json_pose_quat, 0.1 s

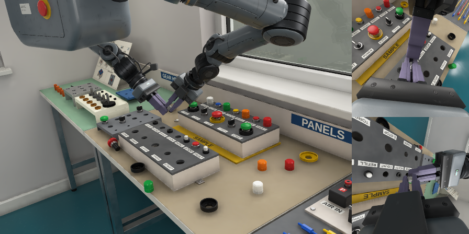R 332 18 183, -18 68 -71, -18 68 71, 11. L 325 46 165, 18 -68 -71, -97 -26 0, 8. Base. Camera -474 -803 601, 66 66 -37, 67 -73 -10
{"right": {"position": [0.332, 0.018, 0.183], "rotation": [0.048, 0.117, -0.917, -0.380], "gripper": 0.011}, "left": {"position": [0.325, 0.046, 0.165], "rotation": [0.230, 0.733, -0.564, 0.303], "gripper": 0.008}, "base": [0.000, 0.000, 0.000]}

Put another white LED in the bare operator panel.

{"right": {"gripper": 0.000}, "left": {"rotation": [0.233, 0.732, -0.563, 0.305], "gripper": 0.022}}
